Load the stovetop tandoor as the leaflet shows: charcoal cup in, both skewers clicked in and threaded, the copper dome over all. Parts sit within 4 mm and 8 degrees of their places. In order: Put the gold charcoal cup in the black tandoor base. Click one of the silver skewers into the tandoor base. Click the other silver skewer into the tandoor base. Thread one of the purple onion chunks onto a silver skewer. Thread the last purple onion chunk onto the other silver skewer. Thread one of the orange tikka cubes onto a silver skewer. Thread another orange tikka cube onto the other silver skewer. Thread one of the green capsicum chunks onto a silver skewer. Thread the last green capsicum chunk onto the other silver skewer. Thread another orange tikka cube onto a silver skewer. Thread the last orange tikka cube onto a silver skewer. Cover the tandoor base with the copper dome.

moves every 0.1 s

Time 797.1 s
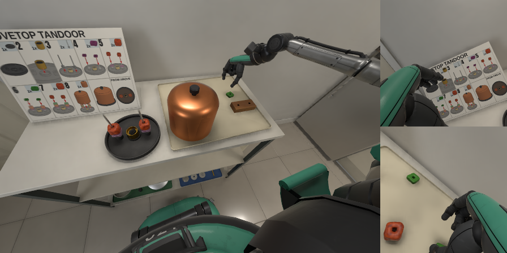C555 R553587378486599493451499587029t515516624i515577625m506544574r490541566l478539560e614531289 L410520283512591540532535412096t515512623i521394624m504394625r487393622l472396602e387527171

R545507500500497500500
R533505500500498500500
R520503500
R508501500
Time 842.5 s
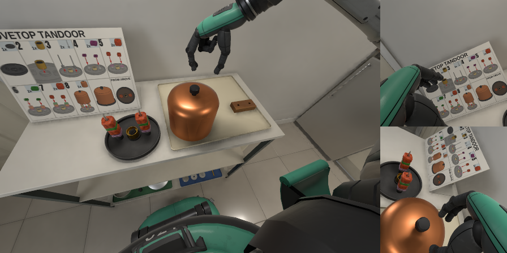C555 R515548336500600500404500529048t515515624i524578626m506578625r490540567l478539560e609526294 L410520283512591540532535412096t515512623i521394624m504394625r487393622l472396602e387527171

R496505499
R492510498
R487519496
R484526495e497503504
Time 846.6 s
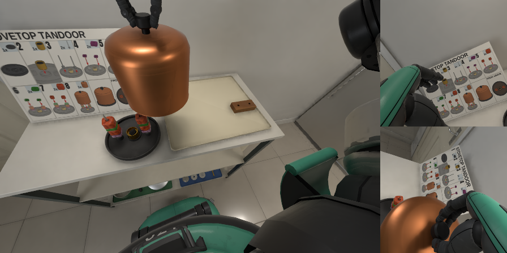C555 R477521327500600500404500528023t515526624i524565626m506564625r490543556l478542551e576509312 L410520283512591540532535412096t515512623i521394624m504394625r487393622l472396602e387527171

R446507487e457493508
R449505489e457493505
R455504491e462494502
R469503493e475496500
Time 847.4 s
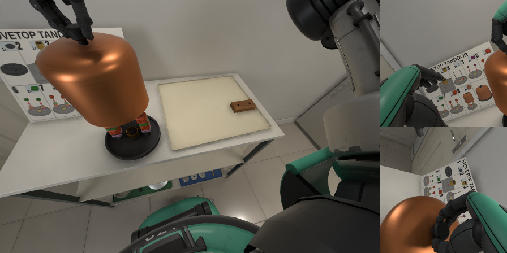C555 R450525320500600500404500528023t515526624i524565626m506564625r490543556l478542551e553504315 L410520283512591540532535412096t515512623i521394624m504394625r487393622l472396602e387527171

R500498500
R500498499
R502500495
R505504490
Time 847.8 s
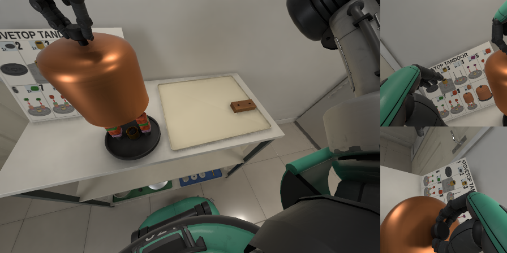C555 R450525320500600500404500528023t515526624i524565626m506564625r490543556l478542551e554505315 L410520283512591540532535412096t515512623i521394624m504394625r487393622l472396602e387527171

R506511487
R506519486
R504527491
R501532497
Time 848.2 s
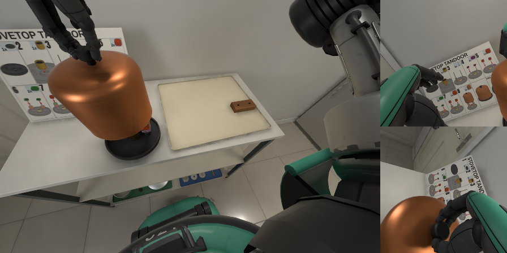C555 R452534315500600500404500528023t515526624i524565626m506564625r490543556l478542551e557508316 L410520283512591540532535412096t515512623i521394624m504394625r487393622l472396602e387527171

R500534500e505511503
R500534500t504526491m500490496
R501532500
R500530499
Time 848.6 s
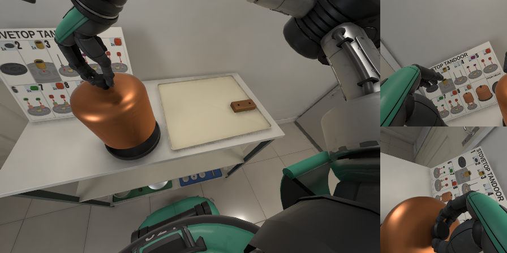C555 R452549315500600500404500528023t515526624i524565626m506564625r490543556l478542551e559514317 L410520282512591540532535412096t515512623i521394624m504394625r487393622l472396602e387527171

R500523499
R500514500
R501505500
hold
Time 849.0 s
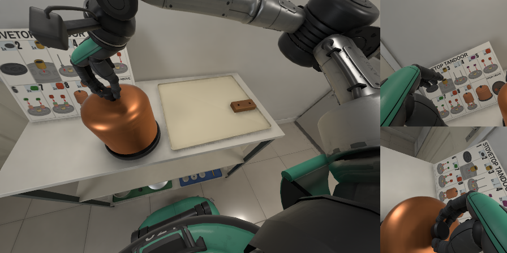C555 R452557315500600500404500528023t515526624i524565626m506564625r490543556l478542551e560517318 L410520282512591540532535412096t515512623i521394624m504394625r487393622l472396602e387527171

hold
hold
hold
R500498497502500500500t503525492i497484494
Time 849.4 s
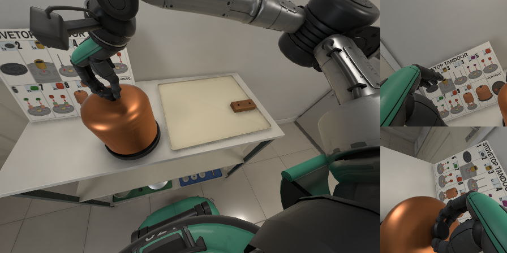C555 R452557315500600500404500528023t515526624i524565626m506564625r490543556l478542551e560517318 L410520282512591540532535412096t515512623i521394624m504394625r487393622l472396602e387527171

R501498494504500501500
R502497491507500502500
R503498490508500502500
R502501491506500501500
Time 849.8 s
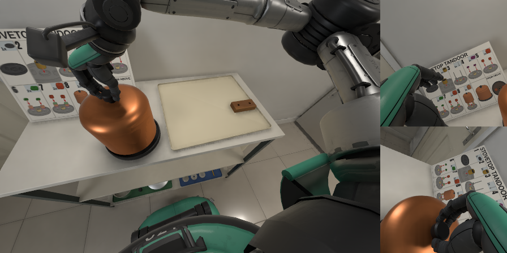C555 R452557312498600509404495528024t515526624i523565626m506564625r490543556l478542551e561516317 L410520282512591540532535412096t515512623i521394624m504394625r487393622l472396602e387527171

R502504495503500500500e501496499
R501505497
R501504498
R501502495
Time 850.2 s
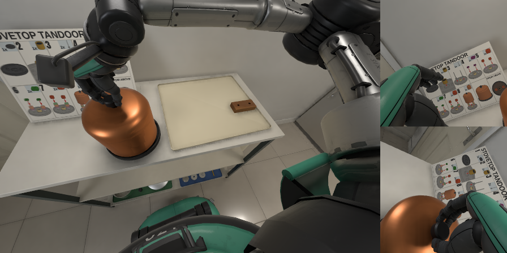C555 R453560311498599511404495528024t515526624i523565626m506564625r490543556l478542551e561516317 L410520283512591540532535412096t515512623i521394624m504394625r487393622l472396602e387527171

R502500494
R501500497499500500500
R500501501497500500500
R499502506495500499500
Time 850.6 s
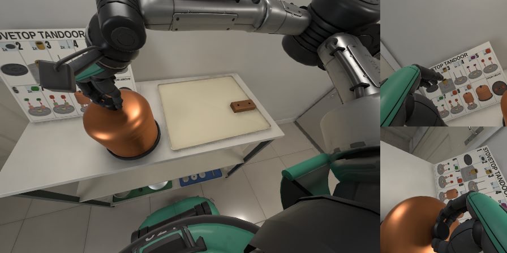C555 R453561310498600509404495528024t515526624i523565626m506564625r490543556l478542551e561517318 L410520283512591540532535412096t515512623i521394624m504394625r487393622l472396602e387527171

R498504509495500499500
R498504509495500499500
R498503508495500499500
R498502507
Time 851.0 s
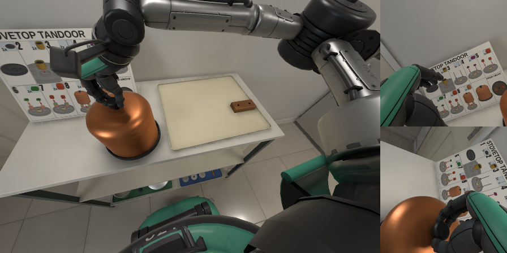C555 R452563313499600502404499528024t515526624i523565626m506564625r490543556l478542551e561519318 L410520283512591540532535412096t515512623i521394624m504394625r487393622l472396602e387527171

R499501506498500500500
hold
R500499501
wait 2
R500500500t501513497i499492498m500495499
R500499500t500499500i500499500m500499500
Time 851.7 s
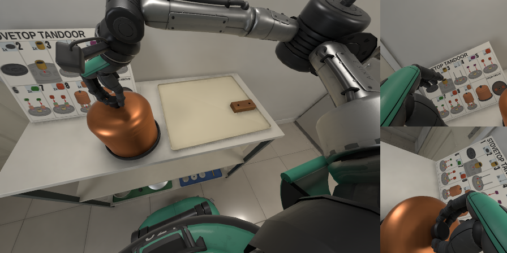C555 R452564315499600500404499528025t515525625i524565626m506564625r490543556l478542551e560520318 L410520283512591540532535412096t515512623i521394624m504394625r487393622l472396602e387527171

Ri500501500m500501500
Rt500499500i500502500m500502500
Rt500499500i500502500m500503500
R500499499t500498500i500503500m500503500
R500494499t500493500i500508500m500508500r500499504l501498502
R500488499t500489500i500513500m500513500l500499503
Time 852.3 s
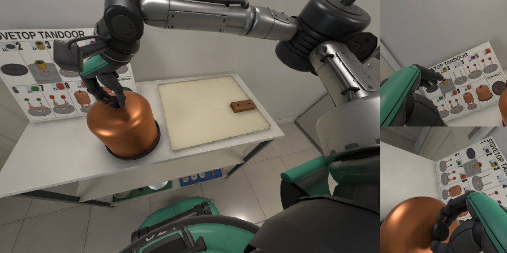C555 R452563315499600500404500528034t515521625i524570626m506569625r490543557l478542551e560520318 L410520283512591540532535412096t515512623i521394624m504394625r487393622l472396602e387527171

R501477500t500488500i500515500m500515500r500498507l501498506
R503467498l500499504e500484497
R514465491r500501503e510481495
R526468482m501502500r500500502l500500502
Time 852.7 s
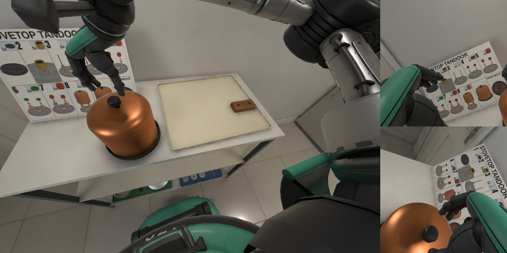C555 R454551313499600500404499528060t515510625i524584626m506584625r490541563l478540557e562514317 L410520283512591540532535412096t515512623i521394624m504394625r487393622l472396602e387527171

R536477476500500499500r500500502
R542485472
R544490470l500500501
R544490471r500499501
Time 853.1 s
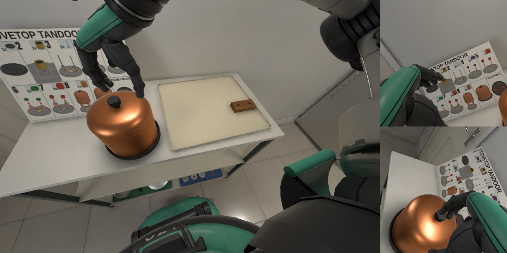C555 R471543302499600500404499528061t515509625i524584626m507585625r490541565l478540558e576512313 L410520283512591540532535412096t515512623i521394624m504394625r487393622l472396602e387527171

R540491473e534497485
R535493476l501500501
R525495483
R515497490l501499501
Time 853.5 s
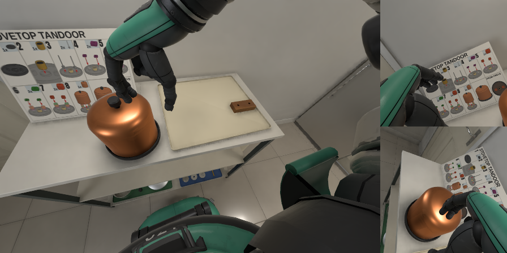C555 R485540292499600500404499528061t515509625i524584626m507585625r490540566l479540559e589512308 L410520283512591540532535412096t515512623i521394624m504394625r487393622l472396602e387527171

R507498496500500499500
hold
hold
hold
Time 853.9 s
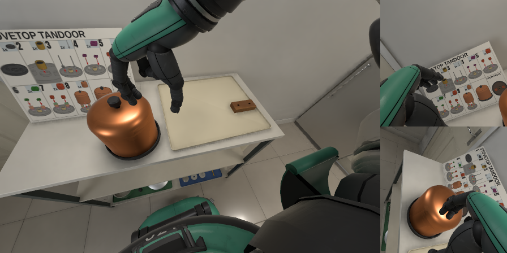C555 R487539291500600500404500528061t515509625i524584626m507585625r490540566l479539560e591512307 L410520283512591540532535412096t515512623i521394624m504394625r487393622l472396602e387527171

hold
hold
hold
hold
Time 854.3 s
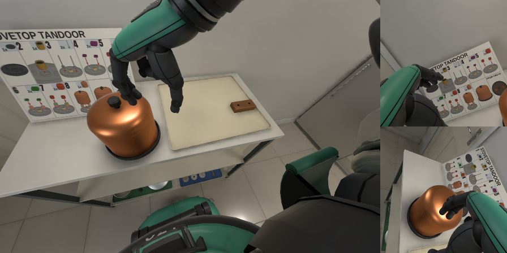C555 R487539291500600500404500528061t515509625i524584626m507585625r490540566l479539560e590512307 L410520283512591540532535412096t515512623i521394624m504394625r487393622l472396602e387527171

hold
hold
hold
hold
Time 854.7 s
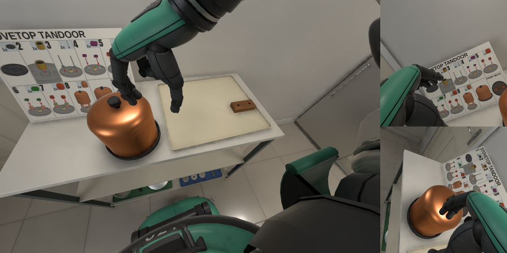C555 R487539291500600500404500528061t515509625i524584626m507585625r490540566l479539560e590512307 L410520283512591540532535412096t515512623i521394624m504394625r487393622l472396602e387527171

done
